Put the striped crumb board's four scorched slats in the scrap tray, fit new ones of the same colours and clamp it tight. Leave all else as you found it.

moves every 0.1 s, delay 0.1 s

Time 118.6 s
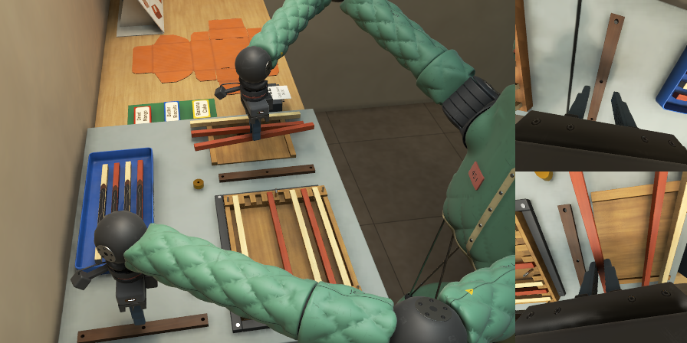C542 R499719529503600500467501594013e561657640 L444724397500600500483500598040e563668351

R517492441499469495500e465489456
R518498442498470495500e465494455
R519499442497469495500e465498453
R519499441496469494500e465501451
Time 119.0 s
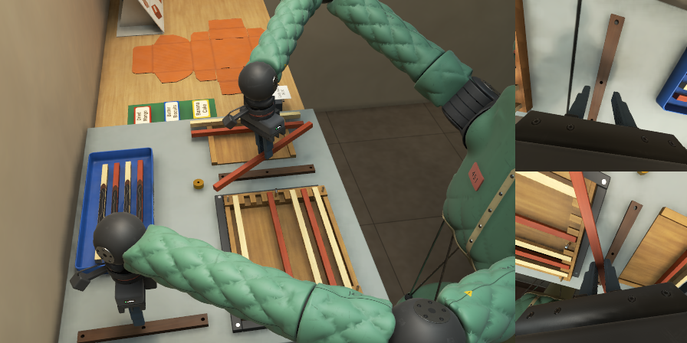C542 R507716500511599502423507564013e545649617 L443725397500600500483500598040e562668351

R518498442496470494500e467503449
R518498442496470495500e468506448
R518499442495470495500e469511447
R518499442494471494500e471513446
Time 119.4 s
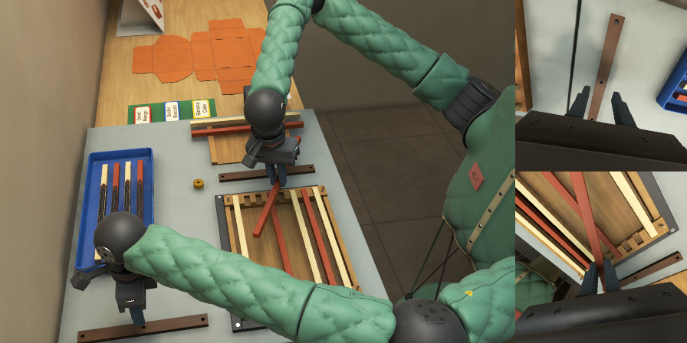C542 R514716478518598503405516527013e536649601 L443725397500600500483500598040e562668351

R518501443494472494500e473516445
R516508451495477496500e477517451
R513516461496485497500e482518460
R507517478497493498500
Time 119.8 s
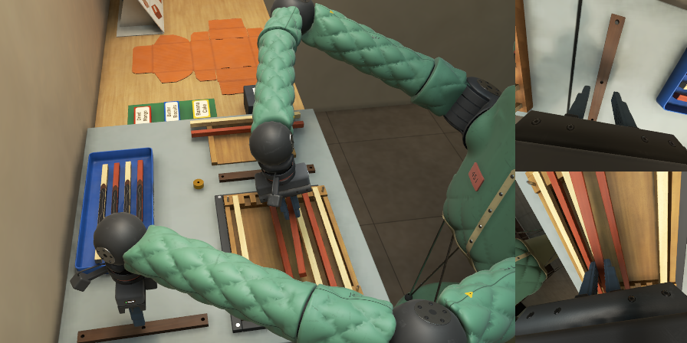C542 R521719454524597504404524488013e525653579 L443725397500600500483500598040e563668351

R503514494
R501507502
R501501502500500501500
hold
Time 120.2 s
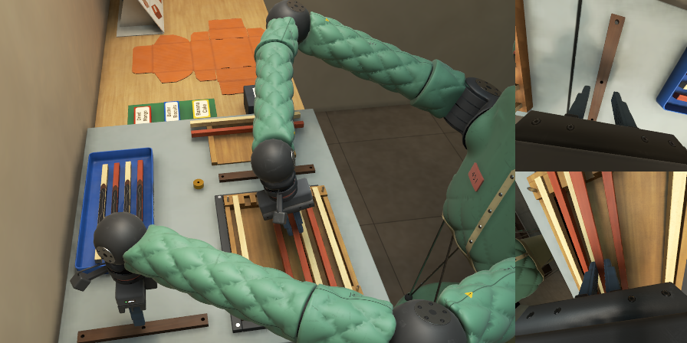C542 R522724451525597503404525484013e522657574 L443725397500600500483500598040e563668351

hold
hold
hold
R500499503
hold
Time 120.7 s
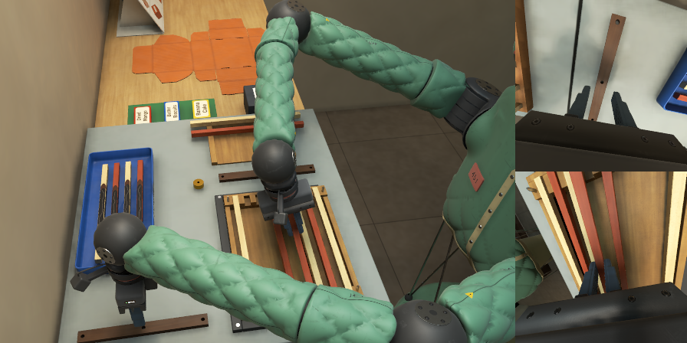C542 R522724450524597503404525484013e522657573 L443725397500600500483500598040e563668351

R500498503
hold
hold
hold
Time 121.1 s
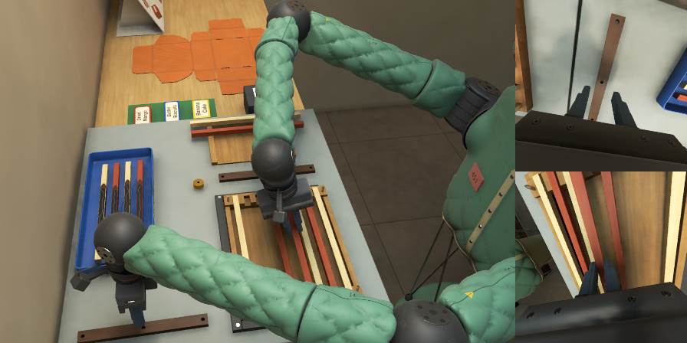C542 R521724451524597503404525485013e523657574 L443725397500600500483500598040e563668351

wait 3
R501503500
R500507500
R500511500
R501511501
R501510501
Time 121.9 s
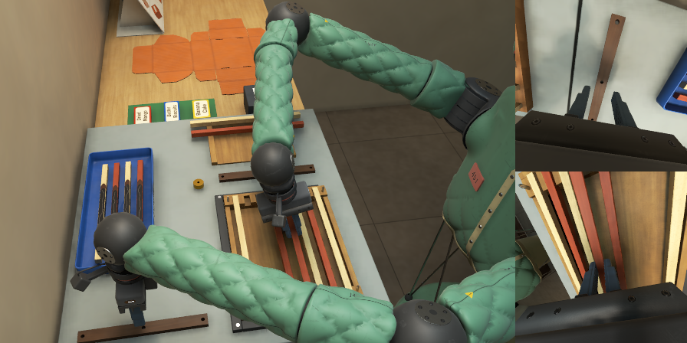C542 R521728451524597503404525485013e522660574 L443725397500600500483500598040e563668351

R500507501
R501504501
R501502501499500500500
R501501502
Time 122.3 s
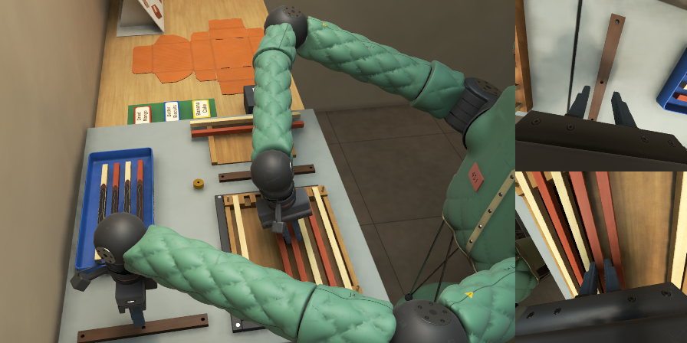C542 R521732451524597503404525485013e521661574 L443725397500600500483500598040e563668351

R500500504500500500500
R500500503501500500500
R501500501
R500500500
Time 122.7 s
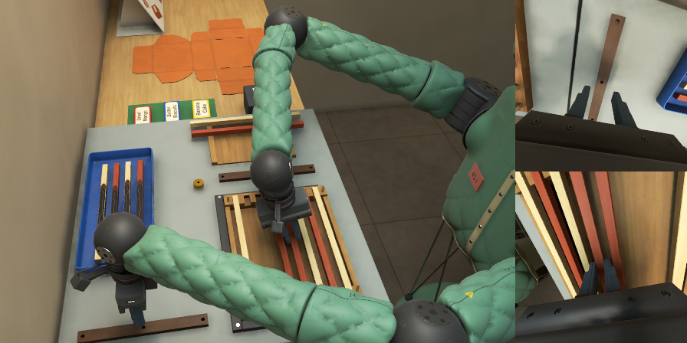C542 R521732452525597503404525485013e521662574 L443725397500600500483500598040e563668351

R499499500500500501500e498502495
R500500500499500507500e501494497
R500501500498500514500
R501501501498500516500
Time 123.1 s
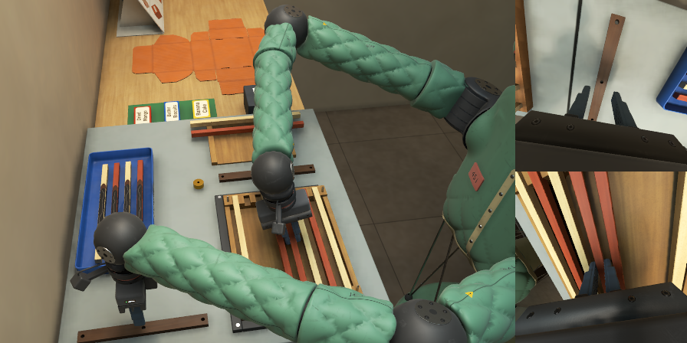C542 R521733451521598503403521484013e522660574 L443725397500600500483500598040e563668351

R501502501498500515500
R501502501498500509500
R502502501
R502501501
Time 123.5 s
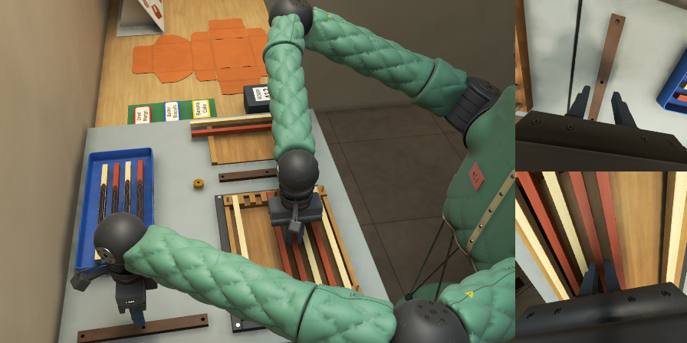C542 R521734451500600500401500484013e524654575 L443725397500600500483500598040e563668351

hold
hold
R501498501
hold
hold
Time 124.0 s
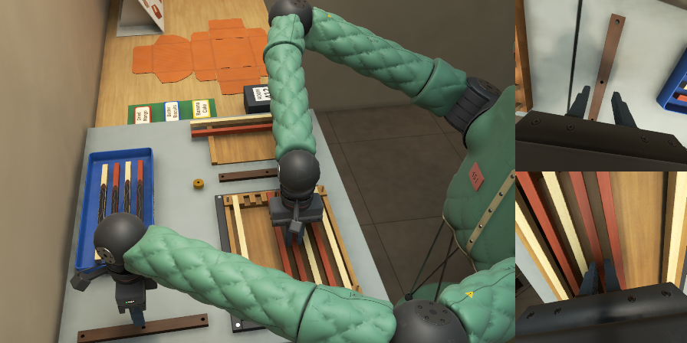C542 R521735452500600500401500484013e524654575 L443725397500600500483500598040e563668351

hold
R501499501500500500510
R501499501500500500506
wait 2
R501497500
